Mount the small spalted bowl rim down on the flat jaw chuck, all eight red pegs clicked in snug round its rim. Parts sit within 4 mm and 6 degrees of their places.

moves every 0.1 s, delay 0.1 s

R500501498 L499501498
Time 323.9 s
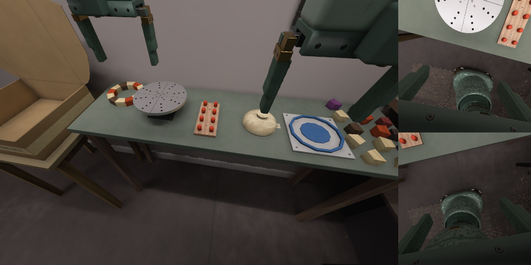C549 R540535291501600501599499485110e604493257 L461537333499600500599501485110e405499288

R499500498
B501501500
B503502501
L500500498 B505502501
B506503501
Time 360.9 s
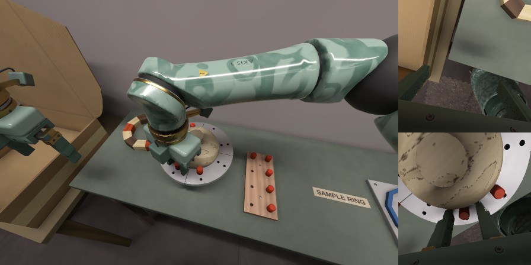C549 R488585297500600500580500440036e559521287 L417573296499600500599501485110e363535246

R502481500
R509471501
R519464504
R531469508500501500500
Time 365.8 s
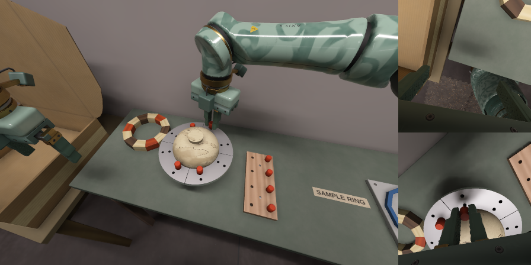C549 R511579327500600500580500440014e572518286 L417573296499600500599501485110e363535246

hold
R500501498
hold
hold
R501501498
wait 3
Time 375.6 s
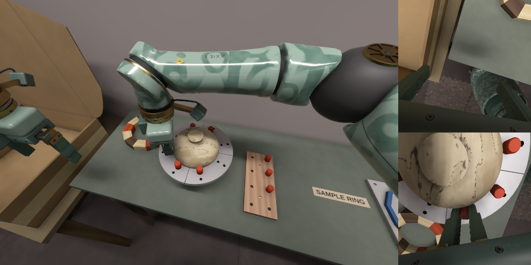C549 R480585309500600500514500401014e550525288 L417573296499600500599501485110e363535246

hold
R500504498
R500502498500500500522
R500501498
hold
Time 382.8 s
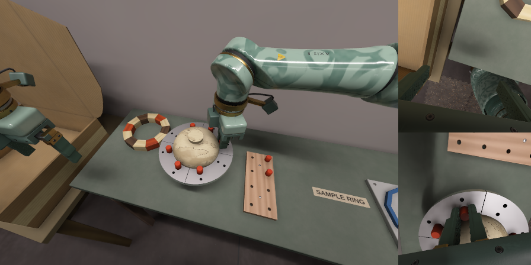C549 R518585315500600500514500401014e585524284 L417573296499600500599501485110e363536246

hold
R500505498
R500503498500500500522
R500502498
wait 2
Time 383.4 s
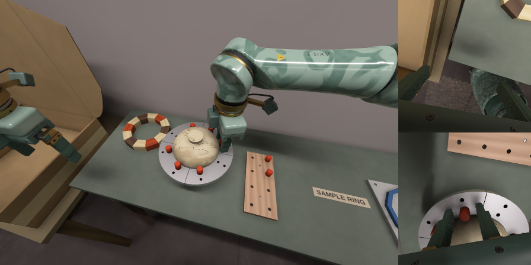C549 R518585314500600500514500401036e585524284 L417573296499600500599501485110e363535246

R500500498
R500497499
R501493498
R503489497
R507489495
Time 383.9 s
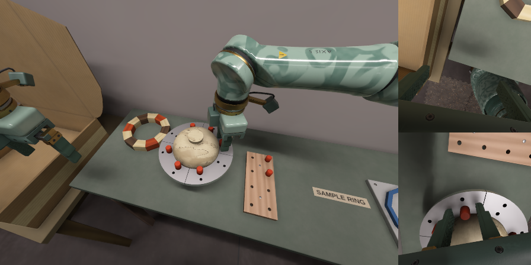C549 R518584314500600500514500401036e585523283 L417573296499600500599501485110e363535246

R515494492500502500500
R522499489500504500500
R525504488500509500500
R525508488500514499500
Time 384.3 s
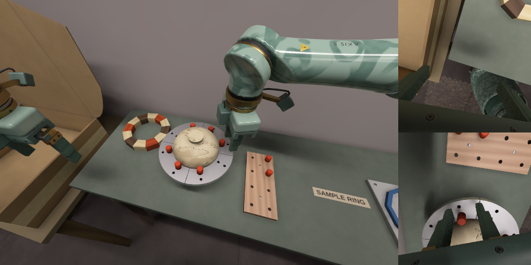C549 R524581312500600500511500401036e591521281 L417573296499600500599501485110e363535246

R525511487499517499500
R524512487499518500500
R523512488500518500500
R523513489500518499500
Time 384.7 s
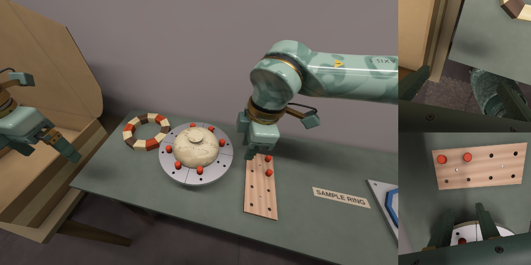C549 R535585307500600500487500401036e602525275 L417573296499600500599501485110e363535246

R523514489500519499500
R522514489500519500500
R519514490500519500500
R516513491499518500500
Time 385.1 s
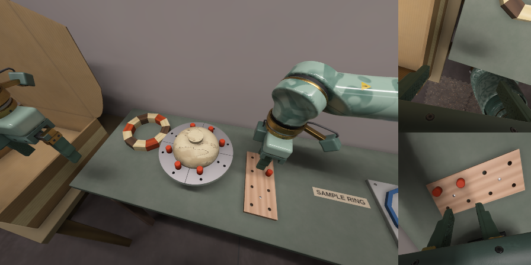C549 R545590303500600501460500408036e611529269 L417573296499600500599501485110e363535246

R512511493499516500500
R510509494500513499500
R507506495500508499500
R505504496
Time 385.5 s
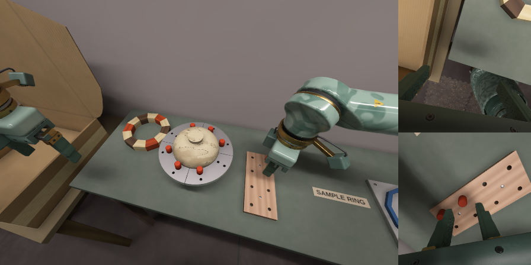C549 R551595300500600500439500421036e616533265 L417573296499600500599501485110e363535246

R502503498500501500500
hold
hold
hold
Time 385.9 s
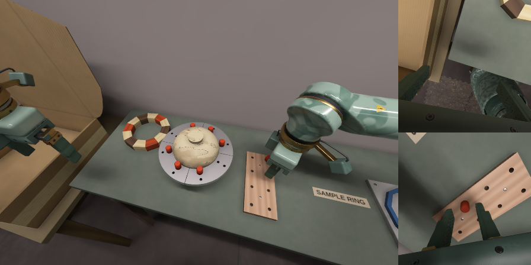C549 R552596300500600500436500423036e617534264 L417573296499600500599501485110e363535246

hold
hold
R499499498
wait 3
R499505499
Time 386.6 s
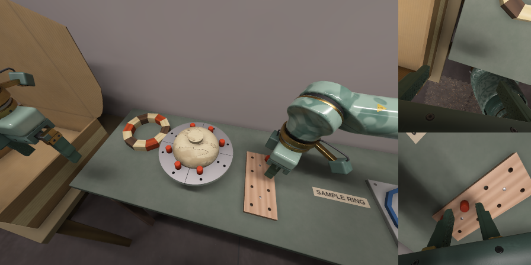C549 R552596300500600500436500423036e617534264 L417573296499600500599501485110e363535246

R498510499
R499513499
R499514499
R499510499
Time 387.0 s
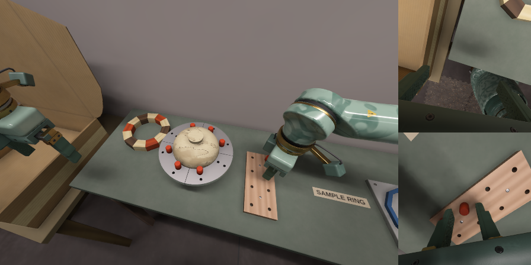C549 R552600300500600500436500423036e616536264 L417573296499600500599501485110e363535246

R500505498
hold
hold
R499500499500500500464
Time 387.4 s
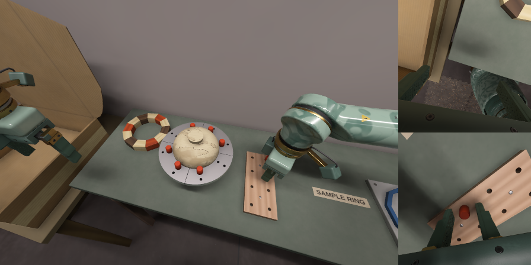C549 R552602300500600500436500423036e616537265 L417573296499600500599501485110e363535246

hold
hold
R500501498
R500499498
R499491498
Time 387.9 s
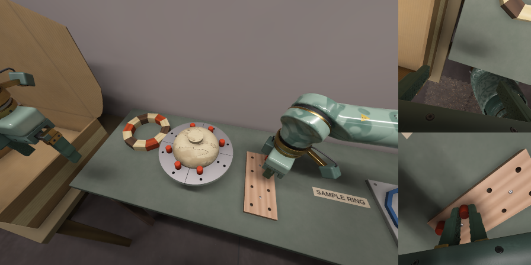C549 R552602300500600500436500423014e616537265 L417573296499600500599501485110e363535246

R496481500
R485472503
R473466508
R464465511
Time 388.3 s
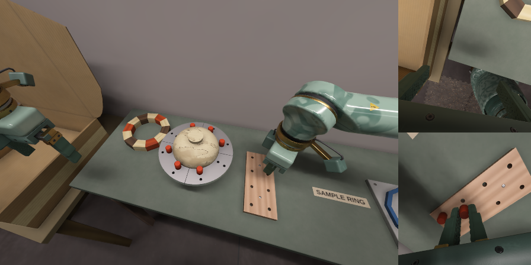C549 R549595301500600500436500423014e614533266 L417573296499600500599501485110e363535246

R461466511
R460468512500499501500
R458469513
R456472513501499500500
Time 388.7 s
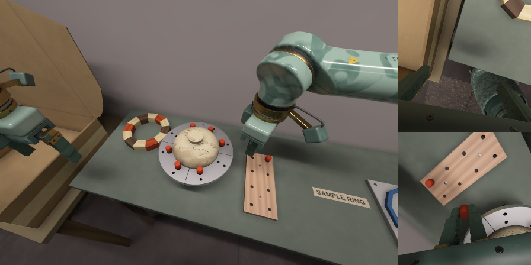C549 R533579307500600500437500423014e600525276 L417573296499600500599501485110e363535246

R455474513501498500500
R455477513
R454480513500499501500
R453485514
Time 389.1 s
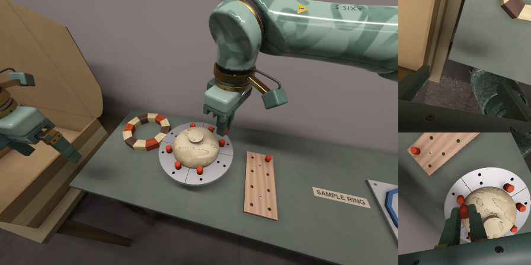C549 R514568313501600500438500421014e581516283 L417573296499600500599501485110e363535246

R451491515501499501500e443503508
R453505515e443513507
R458519512501499500500
R470531509
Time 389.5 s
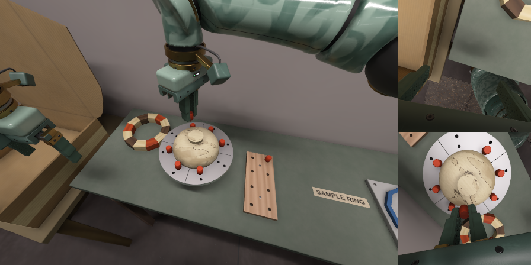C549 R493564320500600499439500421014e558515286 L417573296499600500599501485110e364535246

R483537504
R494532501
R499523499500500501500
R500512498
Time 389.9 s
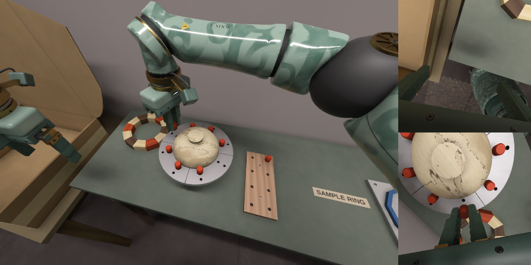C549 R484577323501600500440500420014e548523287 L417573296499600500599501485110e363535246

R501504498
hold
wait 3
R502501498
hold
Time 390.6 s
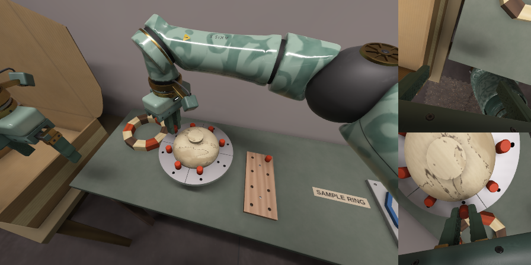C549 R484580323500600500440500420014e548525287 L417573296499600500599501485110e363535246

R501501497
hold
hold
R500505497
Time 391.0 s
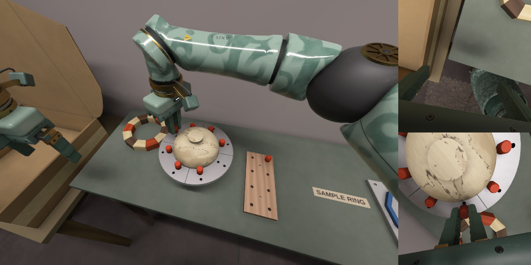C549 R484580323500600500440500420014e549525287 L417573296499600500599501485110e363535246

R500510497
R501511497
R501509498
R501507498
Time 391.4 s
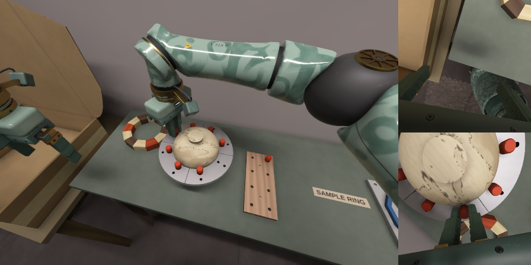C549 R484583323500600500440500420014e549526288 L417573296499600500599501485110e363535246

R500508497
R500510497
R500511497
hold
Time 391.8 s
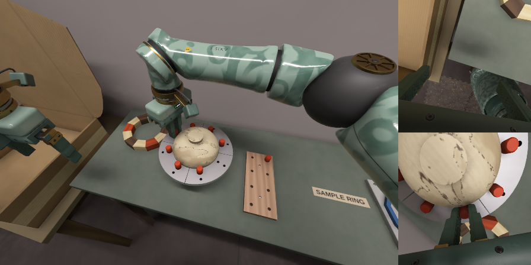C549 R484584324500600500440500420014e549527288 L417573296499600500599501485110e363536246

hold
hold
R500505497
R500502497500500500522
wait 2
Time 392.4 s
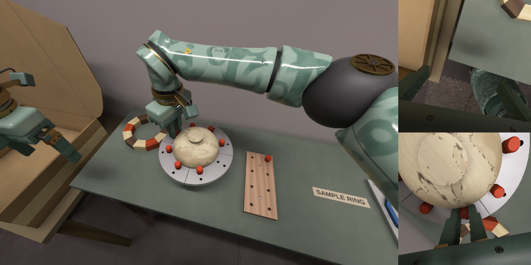C549 R484585323500600500440500420016e549528288 L417573296499600500599501485110e363535246

R501500498
R501498498
R501491498
R502482498
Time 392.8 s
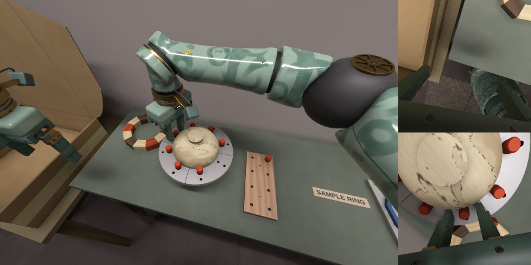C549 R484585323500600500440500420036e549528288 L417573296499600500599501485110e363535246

R508470497
R516464495
R530469493
R541479491
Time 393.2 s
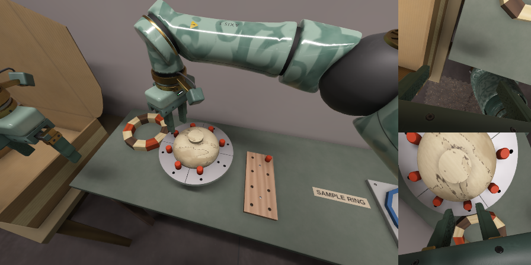C549 R487573323500600501440500420036e553520287 L417573296499600500599501485110e364535246

R548492491e543502499
R550502490e545510498
R549509490
R549514490
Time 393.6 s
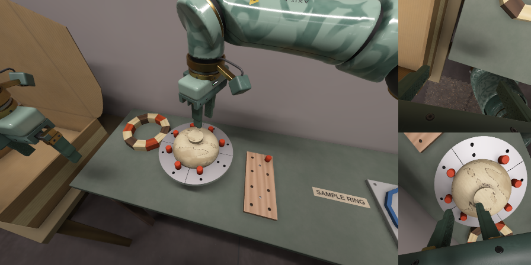C549 R507568320499600501440500420036e573517285 L417573296499600500599501485110e363535246

R549518490
R547521490
R545524491
R544526491
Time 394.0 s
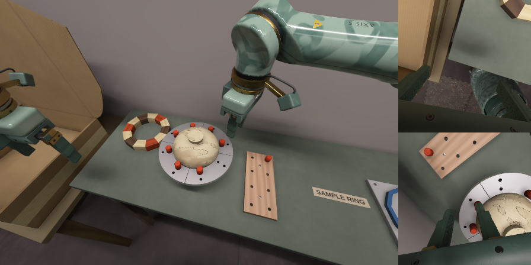C549 R527574316499600501440500420036e592521280 L417573296499600500599501485110e363535246

R542528491
R540530492
R534530492
R527527493
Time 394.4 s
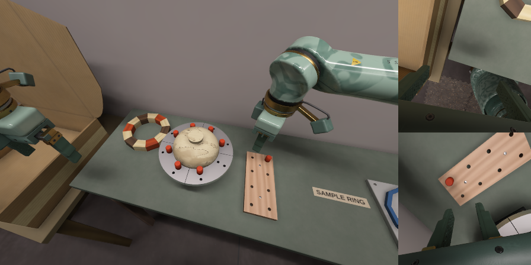C549 R546586313500600500440500420036e608528271 L417573296499600500599501485110e363535246

R519521495
R511515497
R505508498
hold
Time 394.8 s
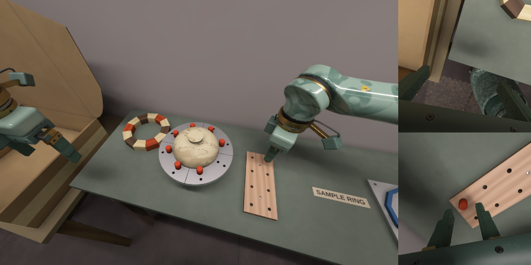C549 R555596312500600500440500420036e614533266 L417573296499600500599501485110e363535246

hold
hold
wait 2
R498500498
hold
